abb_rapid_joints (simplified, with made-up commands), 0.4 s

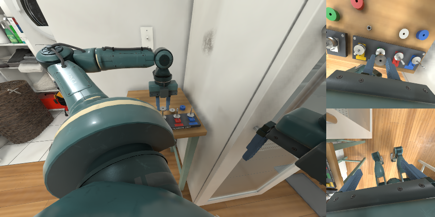R joints 111 5 -77 105 -66 98 -76, 283 56 167, 0 0 -100, 0 -100 0, 110. L joints 57 119 -48 129 109 -89 89, 237 443 90, 0 0 -100, 95 -30 0, 31. Torso joints 254. Base. Head 65 36. Camera 67 79 378, 34 73 -59, 90 -43 0
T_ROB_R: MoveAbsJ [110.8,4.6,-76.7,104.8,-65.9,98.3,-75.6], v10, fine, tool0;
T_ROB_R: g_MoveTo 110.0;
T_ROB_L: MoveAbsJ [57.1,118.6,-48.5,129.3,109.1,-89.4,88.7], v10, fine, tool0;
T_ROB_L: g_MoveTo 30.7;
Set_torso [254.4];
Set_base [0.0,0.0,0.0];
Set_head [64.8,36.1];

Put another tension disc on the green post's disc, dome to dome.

T_ROB_L: MoveAbsJ [56.9,118.7,-50.0,129.7,108.1,-87.9,88.8], v20, fine, tool0;
T_ROB_L: g_MoveTo 22.9;
Set_base [-0.2,0.1,0.0];
Set_head [64.7,36.1];
